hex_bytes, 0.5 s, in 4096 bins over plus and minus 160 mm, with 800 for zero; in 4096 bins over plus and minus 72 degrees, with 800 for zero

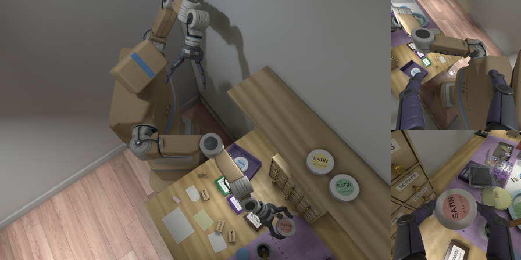R 171 1339 158, 65 67 -35, -46 0 -89, 70, tips 0 -46 146, 0 40 146. L -189 941 652, -32 71 -63, -94 -34 9, 126, tips 0 75 146, 0 -74 147. Camera 1518, -14 89 42, 99 16 0

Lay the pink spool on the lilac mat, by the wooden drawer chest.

6657FC97380080080090D8008008008008008006A573F982800800800000800800800800800800
